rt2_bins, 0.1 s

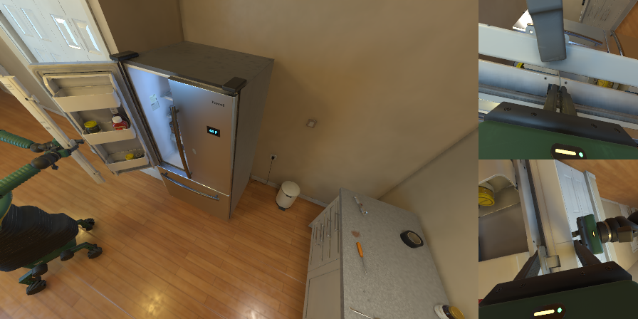R 676 -29 1243, 42 84 -34, -89 45 0, 72. L 739 37 1219, 95 -32 0, 0 0 -100, 9. Base. Camera 1015 -1462 2131, 49 49 -72, 76 -64 8

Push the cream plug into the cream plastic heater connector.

0 128 128 129 128 129 129 111 131 127 128 130 127 129 255 128 128 128
